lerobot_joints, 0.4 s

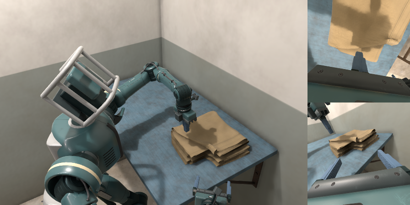R joints 53 43 -61 89 -41 40 -79, 531 -50 65, 20 97 -15, 98 -20 1, 110. L joints 108 49 -94 112 99 -95 -80, 430 201 131, 10 4 -99, 60 -80 3, 0. Torso joints 264. Base. Camera 395 -745 917, -10 83 -56, 100 8 -5
{"right_j1.pos": 52.8, "right_j2.pos": 42.9, "right_j3.pos": -61.4, "right_j4.pos": 88.9, "right_j5.pos": -40.7, "right_j6.pos": 40.5, "right_j7.pos": -78.9, "right_grip.pos": 100, "left_j1.pos": 108.2, "left_j2.pos": 49.0, "left_j3.pos": -93.5, "left_j4.pos": 112.1, "left_j5.pos": 98.5, "left_j6.pos": -94.5, "left_j7.pos": -80.3, "left_grip.pos": 0, "t1.pos": 264.1, "forward.pos": 0.0, "left.pos": 0.0, "turn_left.pos": 0.0}

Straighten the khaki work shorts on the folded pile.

{"right_j1.pos": 52.8, "right_j2.pos": 42.9, "right_j3.pos": -61.4, "right_j4.pos": 88.9, "right_j5.pos": -40.7, "right_j6.pos": 40.4, "right_j7.pos": -78.8, "right_grip.pos": 100, "left_j1.pos": 105.3, "left_j2.pos": 49.4, "left_j3.pos": -96.8, "left_j4.pos": 114.7, "left_j5.pos": 97.9, "left_j6.pos": -90.4, "left_j7.pos": -78.5, "left_grip.pos": 0, "t1.pos": 263.7, "forward.pos": -0.1, "left.pos": 0.2, "turn_left.pos": 0.0}
